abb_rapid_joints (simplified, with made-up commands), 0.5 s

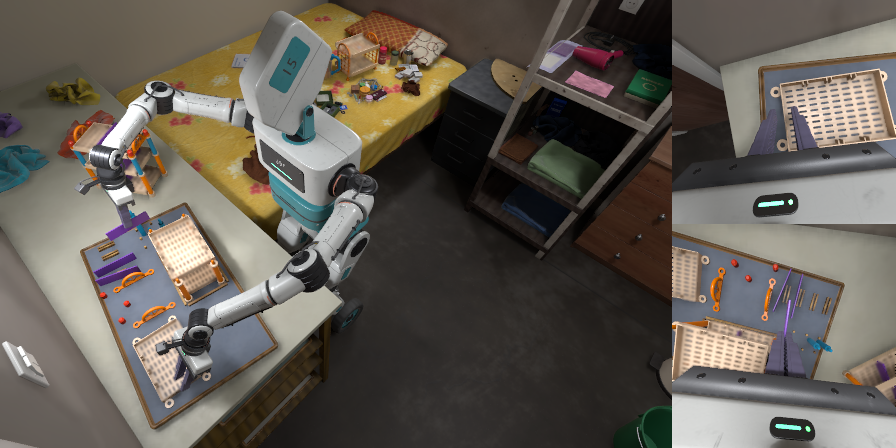R joints 112 43 -106 81 -81 84 39, 574 -276 217, 18 -1 -98, -4 -100 0, 2. L joints 97 21 -124 57 -81 43 32, 720 205 67, 46 -5 -88, -10 -99 0, 27. Torso joints 349. Base. Camera 650 701 1218, -44 -41 -80, -70 71 3
T_ROB_R: MoveAbsJ [111.6,42.7,-105.6,81.4,-81.1,83.9,39.4], v10, fine, tool0;
T_ROB_R: g_MoveTo 2.3;
T_ROB_L: MoveAbsJ [97.2,21.1,-124.2,56.8,-80.8,43.2,31.9], v10, fine, tool0;
T_ROB_L: g_MoveTo 27.1;
Set_torso [348.7];
Set_base [0.0,0.0,0.0];

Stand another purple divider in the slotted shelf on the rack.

T_ROB_R: MoveAbsJ [114.8,41.2,-103.6,99.9,-78.8,86.2,64.3], v300, fine, tool0;
T_ROB_R: g_MoveTo 0.3;
T_ROB_L: MoveAbsJ [97.2,21.0,-124.3,56.7,-80.8,43.2,31.9], v10, fine, tool0;
Set_base [-0.1,0.0,0.0];
